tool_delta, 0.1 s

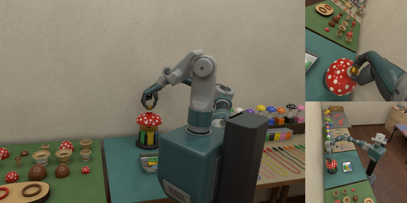R 2 412 1277, 1 100 0, -100 1 -4, 21, tips 13 28 124, 24 65 126, 5 64 125, -9 40 59, -21 40 54. Base. Camera 653, 1 29 96, 100 -5 0

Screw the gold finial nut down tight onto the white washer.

R501499499499500554485t505520494i498489497m500490496r500501498l500501499 B500500500
